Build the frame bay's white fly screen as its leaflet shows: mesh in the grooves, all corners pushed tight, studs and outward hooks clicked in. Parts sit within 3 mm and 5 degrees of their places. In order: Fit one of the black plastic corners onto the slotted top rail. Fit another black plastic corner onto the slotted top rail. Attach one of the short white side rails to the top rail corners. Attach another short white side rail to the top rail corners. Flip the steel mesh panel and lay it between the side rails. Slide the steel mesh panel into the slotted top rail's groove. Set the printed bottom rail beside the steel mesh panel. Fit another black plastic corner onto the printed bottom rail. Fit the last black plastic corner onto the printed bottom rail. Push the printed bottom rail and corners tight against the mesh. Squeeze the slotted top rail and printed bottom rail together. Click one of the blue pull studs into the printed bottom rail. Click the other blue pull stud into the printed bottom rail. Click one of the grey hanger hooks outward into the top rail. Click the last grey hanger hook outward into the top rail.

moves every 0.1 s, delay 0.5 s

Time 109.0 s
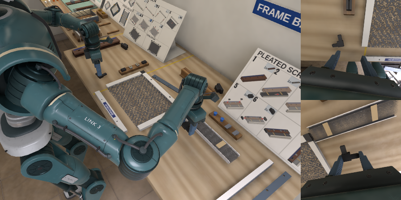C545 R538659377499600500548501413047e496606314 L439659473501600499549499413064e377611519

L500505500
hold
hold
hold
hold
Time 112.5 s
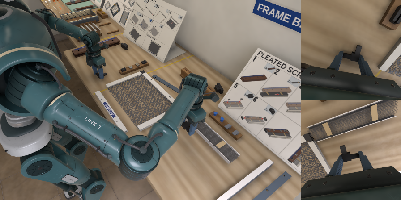C545 R538659377499600500548501413047e496606314 L437677481500600500568500426047e371615517

R455500499500459501500 L500491486500533500500
R455500499500459501500 L500498483500541500500
R455500499500459500500 L500499481500544500500e513497501
R455500499500459500500 L500500481500545500500
R455501499500459501500 L500500481499546500500
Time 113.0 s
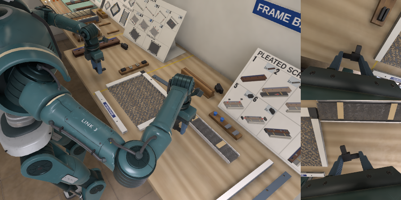C545 R524659377500600500582500443047e493604308 L437666479501600500554500416047e373611519

R458501499500461501500 L499500481499546501500
R463504499500466500500 L499500481500545500500
R474512499500476500500 L500501482500542500500
R484521500500486501500 L500504484500537500500
R493529500500494501500 L500513489500526500500
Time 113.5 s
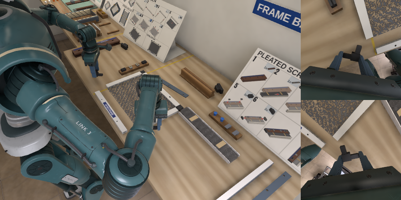C545 R499659377500600500599500517047e490602302 L436665469501600500476500403047e379611519

R499532500500498500500 L500521494500515500500
R500525500 L499522497
R500516500 L499517499500502500500
R500507500 L500508500
R500502499 L500502500
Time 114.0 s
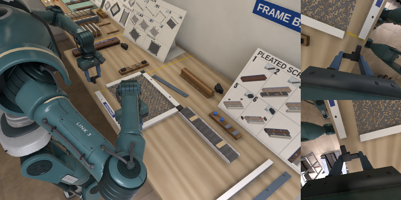C545 R487668377499600500584501554047e488605302 L436668460500600500419500442047e386612517

hold
hold
hold
hold
hold
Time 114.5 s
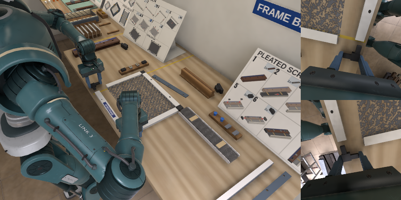C545 R487675377499600500584500554047e488608303 L436675460500600500415500447047e386615516

R500501501 L500502500
R500503502 L501503499
R499505502 L502504498
R498505503 L502505497
R498504503 L502504497
R498503503 L502502498499500499500
R498501503 L502501497
R497501504 L502500496
R496501505 L504500495
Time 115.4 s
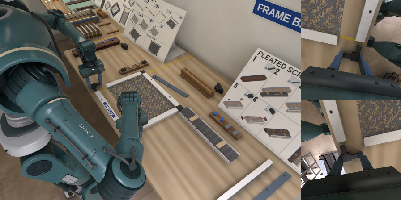C545 R487677377500600500584500554047e488609303 L436676459500600500415500447047e387616515

R495501506 L505500494
R495501508 L505500492
R494501509 L505500492
R494501509 L506500492
R494500508 L506500492
